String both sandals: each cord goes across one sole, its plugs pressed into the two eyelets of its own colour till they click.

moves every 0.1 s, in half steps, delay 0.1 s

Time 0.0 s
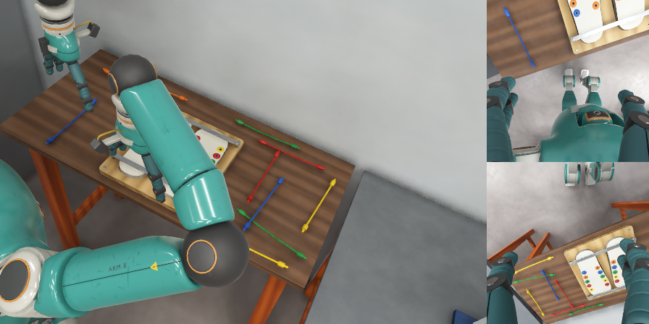C549 R476668387500600500434500575126t500425646i512574647m488574647e512632325 L433664439500600499567499425126t500575645i512426647m488426647e376629482

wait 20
R502502503503500501500
R503504510504500500500
R506508517509500499500
R510512524512500500500
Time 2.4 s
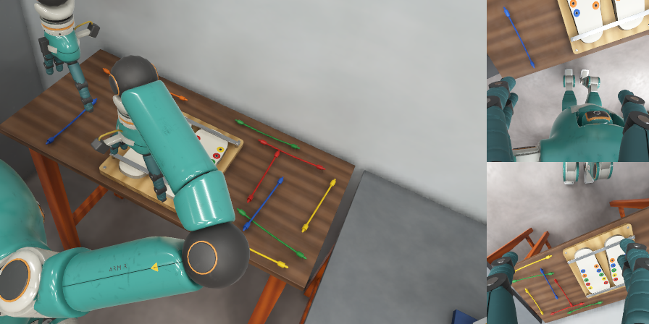C549 R476669388501600503434498575126t500425646i512574647m488574647e512632325 L433664439500600499567499425126t500575645i512426647m488426647e376629482

R513514529516500500500e501504490
R514514536521500499500e502504487
R519514542524500497500e503508486
R523514547526498496500e504510488
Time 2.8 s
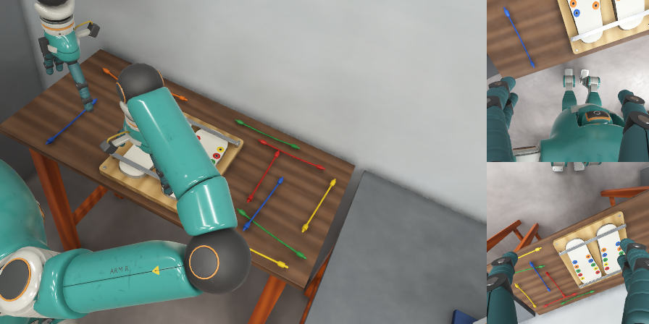C549 R479672396501599516434489574126t500425646i512574647m488574647e513633323 L433664439500600499567499425126t500575645i512426647m488426647e376629482

R527514552527496495500e505512485
R530514554532494495500e506514482
R531510556535494493500e506516480
R532506558538492489500e506516480
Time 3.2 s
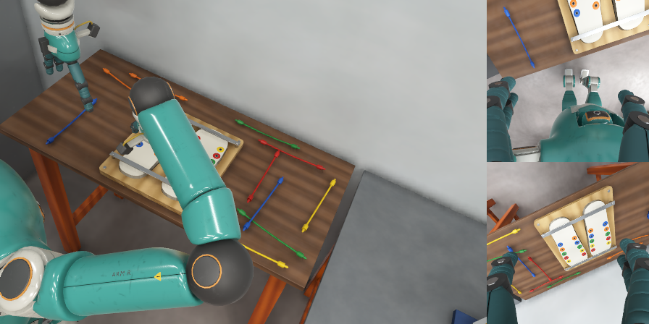C549 R485674408503593537431475568126t500425646i512574647m488574647e514636321 L433664439500600499567499425126t500575645i512426647m488426647e376629482

R534504557538488486500e505518478
R534500557540484485500e504518476
R530494554542482481500e505518474
R524490548543480479500e505520474
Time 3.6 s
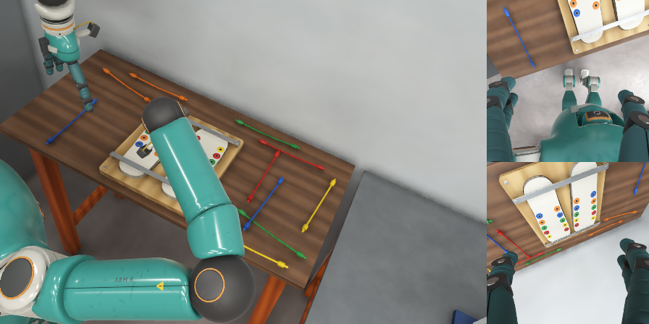C549 R493674422507577563422465551126t500425646i512574647m488574647e515639316 L433664439500600499567499425126t500575645i512426647m488426647e376629482

R518486541542476477500e504522472
R509484534541472475500e501520471
R499482526542468472500e500520469
R487478517544466471500e500522469
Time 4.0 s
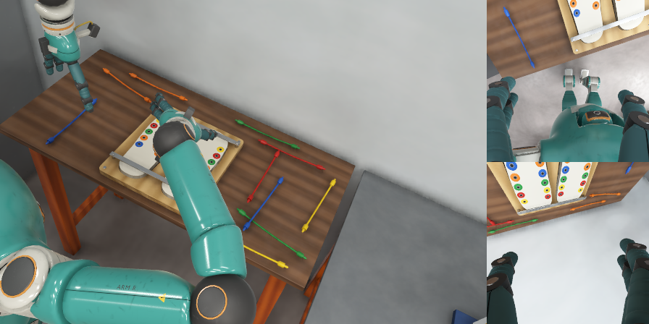C549 R496671431504552585408469524126t500425646i512574647m488574647e516644311 L433664439500600499567499425126t500575645i512426647m488426647e376629482

R472476512544464476500e501520474
R455472506544460480500e500518481
R438464498541458487500e501514486
R422450484539454495500e501514486
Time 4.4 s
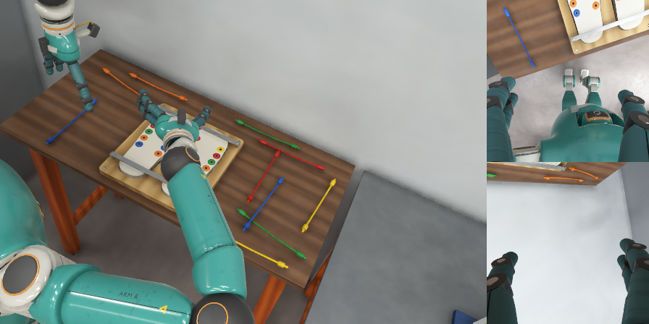C549 R488664433485523596402483489126t500425646i512574647m488574647e516648305 L433664439500600499567499425126t500575645i512426647m488426647e376629482

R410432468535450507500e501514486
R405426450528446516500
R399438433515440514500e500512484
R408458420503440510500e496508486
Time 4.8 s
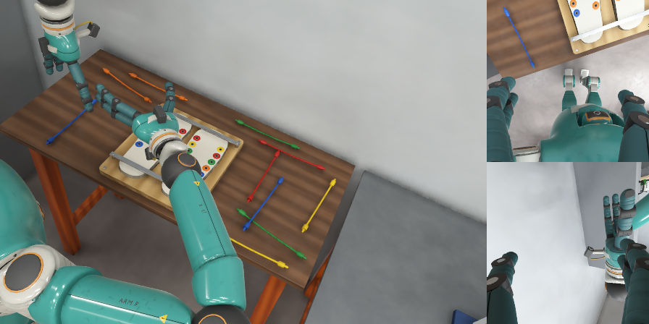C549 R467650425449499586415485450126t500425646i512574647m488574647e516651302 L433664439500600499567499425126t500575645i512426647m488426647e376629482

R417488412491442501500e496506486
R429512410480446491500e498506485
R445534409471454483500e496506486
R465554411462462476500e496508486
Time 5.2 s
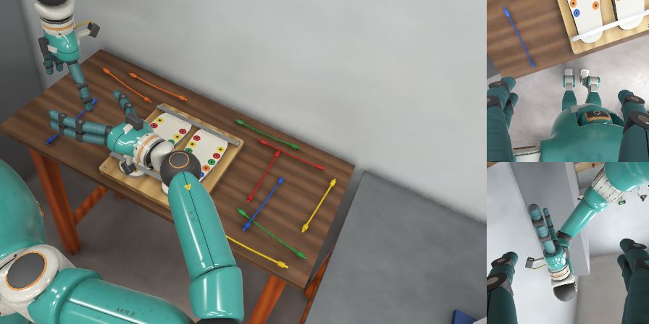C549 R449649405419508559441480422126t500425646i512574647m488574647e515652299 L433664439500600499567499425126t500575645i512426647m488426647e376629482

R484566416455470469500e496504489
R503574424452478463500e497502488
R520576429450488460500e498502492
R538574435451500457500e496504489
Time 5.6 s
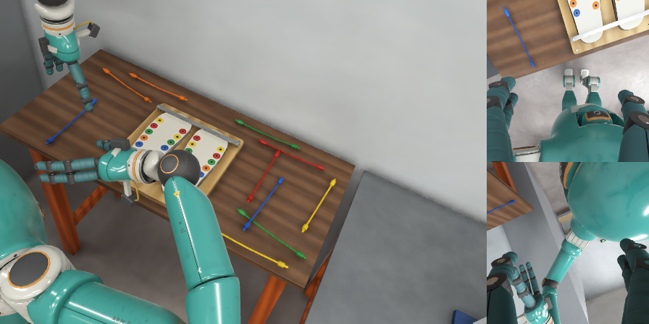C549 R447665386416543534450466420126t500425646i512574647m488574647e514653295 L433664439500600499567499425126t500575645i512426647m488426647e376629482

R552568443452508454500e497502490
R562560448454514455500e497500495
R568550454459522455500e496500493
R573542458463526454500e496500493
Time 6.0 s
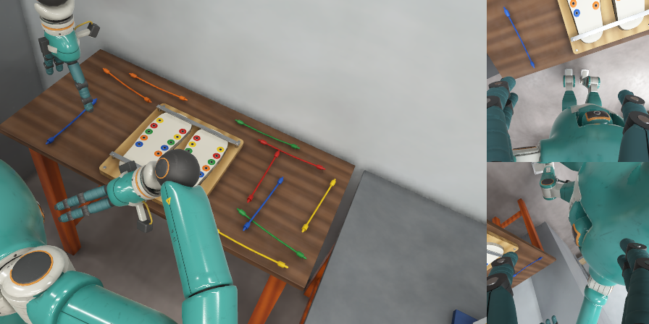C549 R460680374439577519431460439126t500425646i512574647m488574647e513654293 L433664439500600499567499425126t500575645i512426647m488426647e376629482

R572532461467530457500e499504494
R570520465474530460500
R566514467477530462500
R560508471479530466500
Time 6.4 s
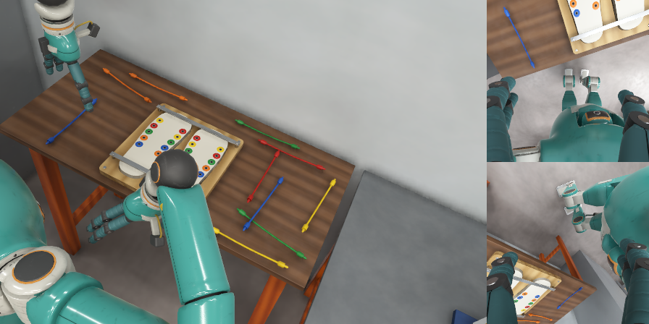C549 R476687365469595510410474465126t500425646i512574647m488574647e512654290 L433664439500600499567499425126t500575645i512426647m488426647e376629482

R553504475484530470500
R547500477487526475500
R539498479489522478500
R530496484493516481500
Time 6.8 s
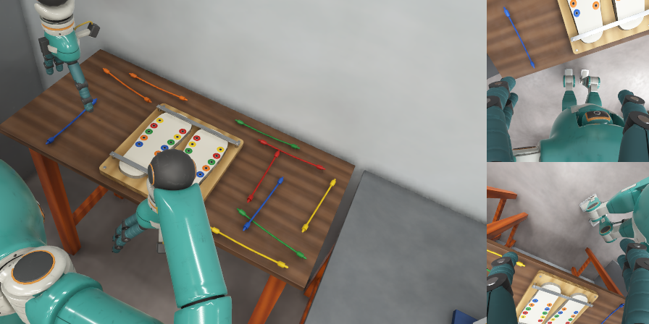C549 R488688359491600503401491488126t500425646i512574647m488574647e511653289 L433664439500600499567499425126t500575645i512426647m488426647e376629482

R522496489494512487500
R512498493496508493500
R505500497498504497500
hold
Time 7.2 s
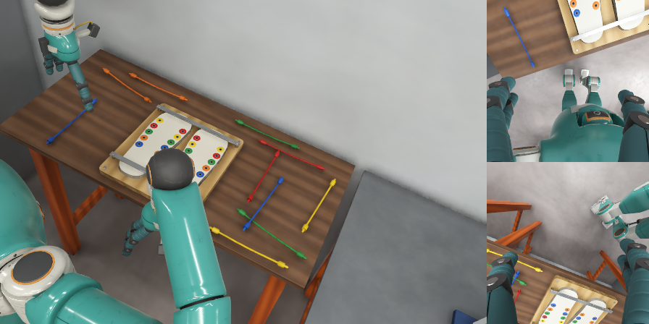C549 R493688357500600500400500497126t500425646i512574647m488574647e510653289 L433664439500600499567499425126t500575645i512426647m488426647e376629482

R500500500
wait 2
B501499502
B505494508
B511488516
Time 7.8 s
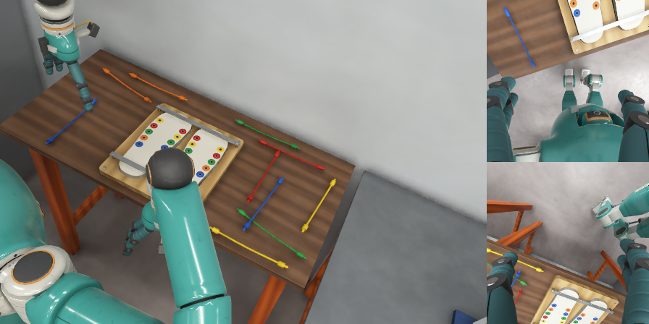C549 R493687358500600500400500496126t500425646i512574647m488574647e512653290 L432664439501600499567499426126t500575645i512426647m488426647e376629482

B518482524
B523477531
B527473537
B531470542
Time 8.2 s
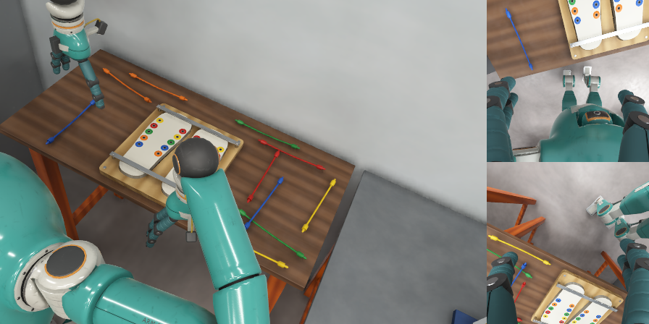C549 R505688365500600500401500489126t500425646i512574647m488574647e525653297 L438664441501600499573499431126t500575645i512426647m488426647e377629480

B533468545
B534467546
B533467546
B532468544
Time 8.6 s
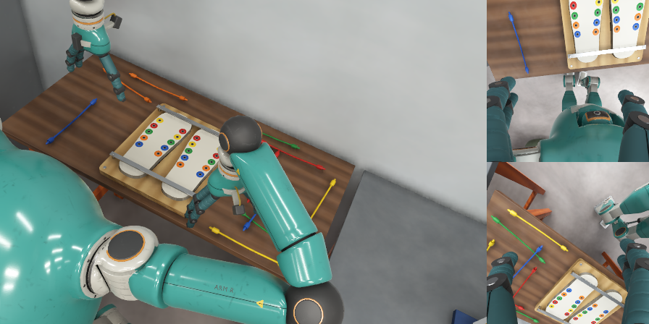C549 R523688381500600500403500475126t500425646i512574647m488574647e552653316 L446664447501600499581499442126t500575645i512426647m488426647e381629477

B529471541
B526475536
B521479529
B516484522
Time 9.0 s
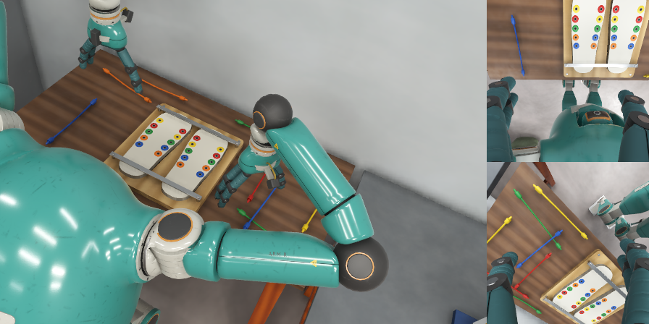C549 R537688396500600500407500464126t500425646i512574647m488574647e574653336 L453664453501600499588499452126t500575645i512426647m488426647e384629475

B510489514
B504495507
hold
hold
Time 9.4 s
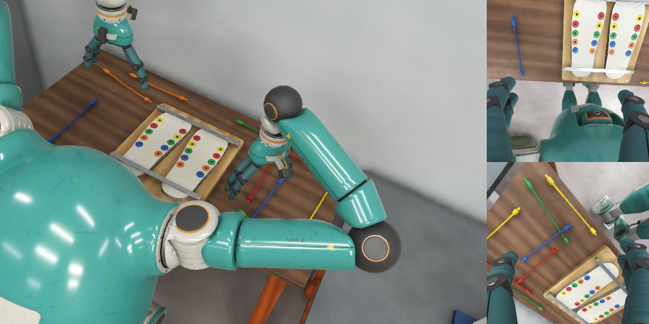C549 R541688401500600500408500460126t500425646i512574647m488574647e582653344 L455664455500600499589499455126t500575645i512426647m488426647e385629474

hold
hold
R506506506500490500500t500503500i500497500m500497500 L502506503500496500500t500497500i500503500m500503500
R507510512500478500500t500512500i500488500m500488500 L503510505501490502500t500488500i500512500m500512500
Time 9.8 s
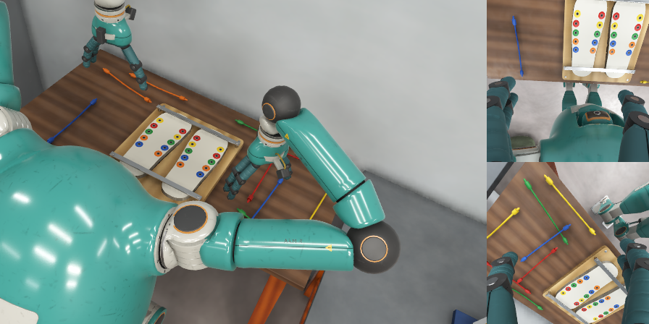C549 R540688401500600500409500459126t500425646i512574647m488574647e582653344 L454664455501600500590499455126t500575645i512426647m488426647e385629474

R510514517500470500500 L503514510501488502500t500488500i500512500m500512500
R513518522501466502500t500510499i500490499m500490499 L506516510501488502500t500490500i500511500m500511500
R517520525501460502500t500507499i500489499m500489499 L506518510501484502500t500493500i500511500m500511500
R517522525500456500500t500506500i500489500m500489500 L506520510503482501500t500494500i500511500m500511500
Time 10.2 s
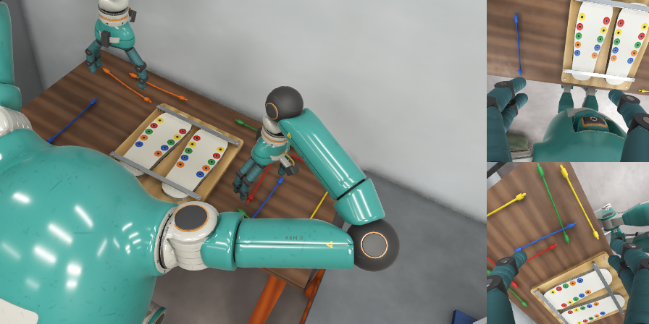C549 R543691406500600500421500439104t500439645i512560647m488560647e582654346 L455668457499600500593501464104t500561646i512440647m488440647e386630475

R515522526500456500500t500506500i500488500m500488500 L506524513503480501500t500495500i500511500m500511500
R517522527500454500500t500506500i500487497m500487497 L507526515502478503500t500494499i500511498m500511498
R518522526500454500500t500508500i500488493m500488493 L508526516502478503500t500493500i500511494m500511494
R518522526501454502500t500508500i500487486m500487486 L510526517504478502500t500492499i500512488m500512488
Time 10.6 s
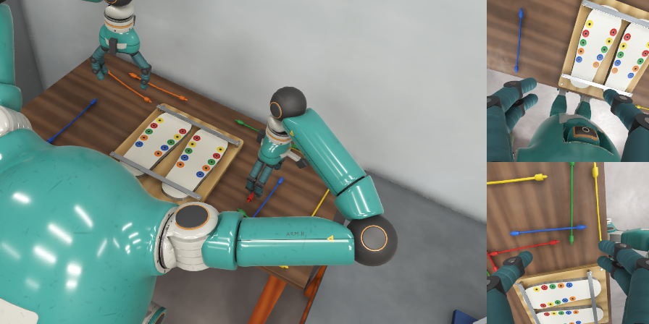C549 R547696412500600500450500414077t500447645i512541643m488541643e584657350 L457674460497600502598503481078t500553646i512457645m488457645e387631476

R517522525501454502500t500509498i500488487m500488487 L510528517503476501500t500491498i500512486m500512486
R518522526500454500500t500509495i500489492m500489492 L509528515503476501500t500491495i500509490m500509490
R517522527500454500500t500509491i500491497m500491497 L508528516504476502500t500491492i500504495m500504495e505500501
R517522527500456500500t500511487i500496499m500496499 L508528516504476502500t500490488i500502498m500502498e507498500
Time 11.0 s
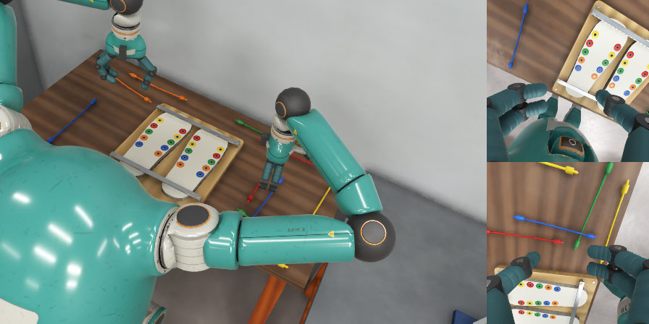C549 R550701417500600500478500402054t500458642i512529631m488529631e584659352 L459679463496600503600505497056t500543642i512469631m488469631e389632477

R517522525500456500500t500511489i500497499m500497499 L509528515503476501500t500488492i500503499m500503499
R517522525501454502500t500509493e500506516 L509528518503476501500t500488499i500508498m500508498
R517522527501454502500t500507498e501504513 L509528518504476502500t500502501i500500501m500500501
R517522527500454500500t500500503i500499500m500499500e503510517 L509528515505476501500t500502496i500498501m500498501
